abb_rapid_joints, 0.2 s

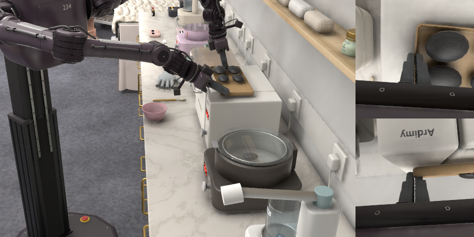R joints 85 -14 -103 56 -22 -20 106, 627 308 227, 61 60 -51, -70 71 0, 2. L joints 135 76 -136 94 -80 -4 -31, 478 522 228, 18 19 -97, 71 -71 -1, 2. Torso joints 867. Camera 1432 -926 865, -57 69 -45, 77 64 1
T_ROB_R: MoveAbsJ [85.5,-13.9,-103.3,55.6,-21.6,-20.2,106.4], vmax, fine, tool0;
T_ROB_R: g_MoveTo 2.1;
T_ROB_L: MoveAbsJ [134.9,76.3,-136.2,93.5,-79.6,-3.8,-31.4], vmax, fine, tool0;
T_ROB_L: g_MoveTo 2.3;
Set_torso [866.5];

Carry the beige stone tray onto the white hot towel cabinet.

T_ROB_R: MoveAbsJ [85.3,-13.8,-103.4,55.8,-20.9,-20.4,106.3], vmax, fine, tool0;
T_ROB_R: g_MoveTo 0.3;
T_ROB_L: MoveAbsJ [135.0,76.4,-136.1,93.7,-79.5,-3.7,-31.4], vmax, fine, tool0;
T_ROB_L: g_MoveTo 0.0;
